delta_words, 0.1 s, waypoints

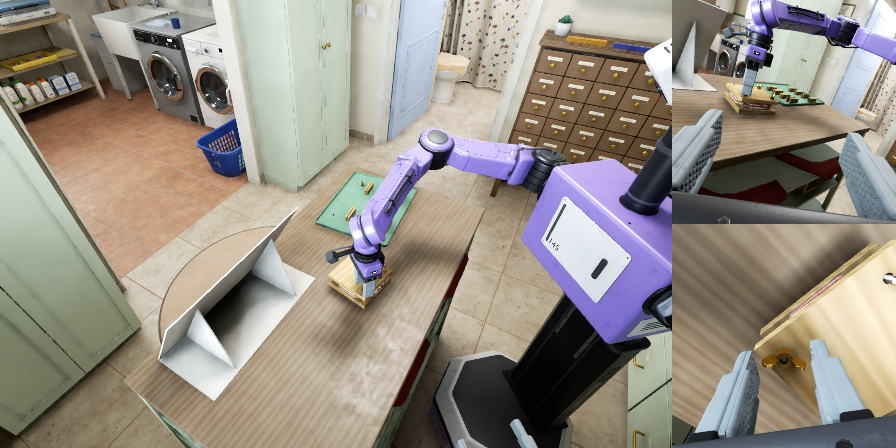R 72 790 623, 1 100 0, -36 0 93, 42. L 265 706 221, -27 -6 96, 96 -13 26, 94. Base. Camera 868, 0 67 74, 100 1 0

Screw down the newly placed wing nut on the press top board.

R right 0 ccw 23 L right 0 tipaway 0 B500500500
